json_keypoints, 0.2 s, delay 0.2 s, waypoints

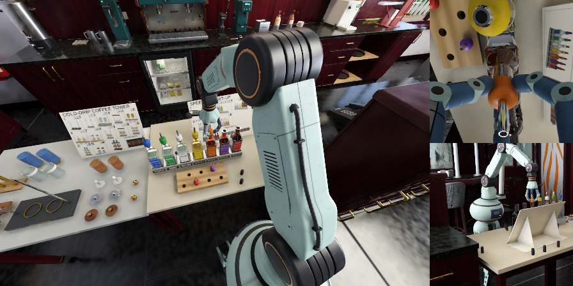R 519 -7 1015, 0 0 -100, 69 -73 0, 23, tips 0 -18 145, 17 11 144, -18 11 144. Base. Camera 39 179 1552, 58 -26 -77, -41 -91 0
{"arm": {"points": [519.1, -6.6, 1135.4, 504.2, 8.9, 1015.4, 533.8, -22.5, 1015.4], "thumb": [0.0, -17.6, 144.6], "index": [17.2, 10.5, 144.3], "middle": [-18.0, 10.7, 144.3]}, "base": [0.0, 0.0, 0.000]}

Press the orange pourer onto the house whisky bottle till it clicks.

{"arm": {"points": [519.2, -7.5, 1138.4, 508.8, 2.6, 1018.4, 528.2, -17.9, 1018.4], "thumb": [0.0, 7.8, 129.7], "index": [-13.7, -7.7, 121.7], "middle": [14.1, -7.8, 121.8]}, "base": [-0.5, 0.7, -0.001]}
